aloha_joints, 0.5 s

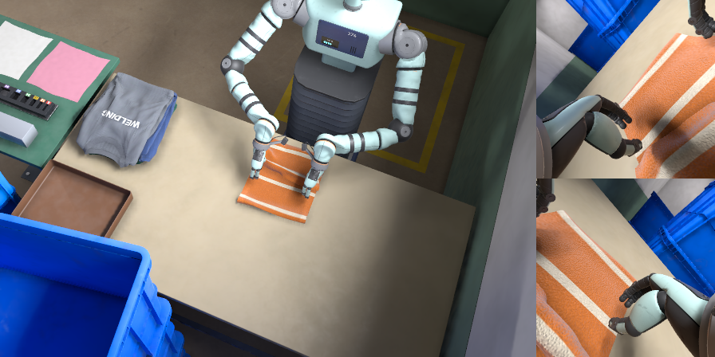R joints 46 34 -53 90 45 -82 83, 544 -127 848, 0 0 -100, 100 0 0, 29, tips 13 18 104, 18 60 105, 3 60 106. L joints 46 25 -52 87 42 -88 87, 537 74 848, 0 0 -100, -100 -1 0, 29, tips 13 -19 104, 18 -60 105, 3 -60 105. Torso joints 302. Base. Camera 1490 206 2671, -45 -14 -88, -38 93 5
[0.809, 0.439, -0.906, 1.521, 0.738, -1.530, 1.514, 0.36, 0.013, -0.019, 0.104, 0.018, -0.060, 0.105, 0.003, -0.060, 0.105, 0.802, 0.592, -0.922, 1.567, 0.793, -1.427, 1.457, 0.36, 0.013, 0.018, 0.104, 0.018, 0.060, 0.105, 0.003, 0.060, 0.106, 0.302, 0.000, 0.000, 0.000]

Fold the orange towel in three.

[0.802, 0.434, -0.914, 1.507, 0.717, -1.507, 1.511, 0.36, 0.013, -0.018, 0.104, 0.018, -0.060, 0.105, 0.003, -0.061, 0.105, 0.795, 0.584, -0.929, 1.548, 0.772, -1.401, 1.450, 0.36, 0.013, 0.018, 0.104, 0.018, 0.059, 0.105, 0.003, 0.060, 0.105, 0.302, 0.000, 0.000, 0.000]
